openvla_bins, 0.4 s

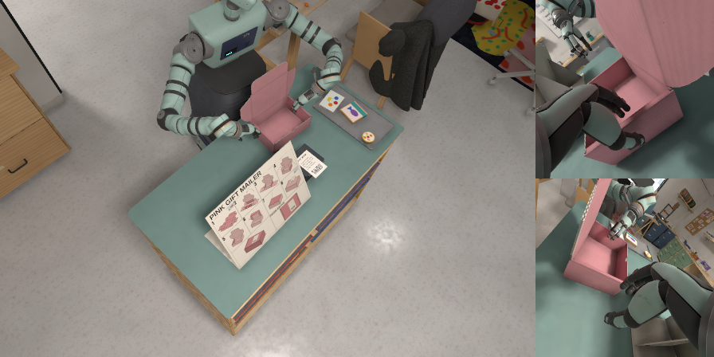R -81 -166 1520, -2 35 94, 94 -31 14, 43, tips 13 12 105, 17 67 105, 3 68 105. L 138 -322 1692, -25 34 91, 74 -54 41, 41, tips 13 -12 105, 18 -66 106, 3 -65 106. Base. Camera 2239, 5 -46 -89

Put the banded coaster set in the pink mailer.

128 128 128 128 128 128 138 128 128 128 128 128 128 128 128 128 161 98 98 120 122 94 142 128 128 128 128 128 128 128 128 128 128 128 128
